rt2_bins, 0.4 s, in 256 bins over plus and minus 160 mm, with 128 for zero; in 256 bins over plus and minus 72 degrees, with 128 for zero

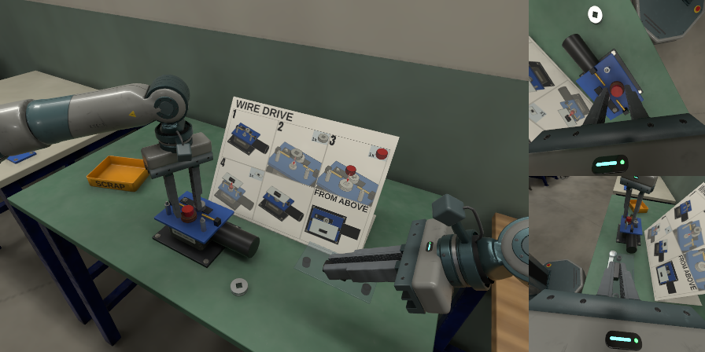R 482 -393 1027, 25 76 -60, 95 -32 -1, 13. L 636 -69 957, 0 0 -100, -69 72 0, 38. Base. Camera 142 -337 1445, 79 15 -60, 19 -98 2

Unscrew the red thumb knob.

0 128 128 128 128 128 128 254 128 128 127 128 128 60 179 128 128 128
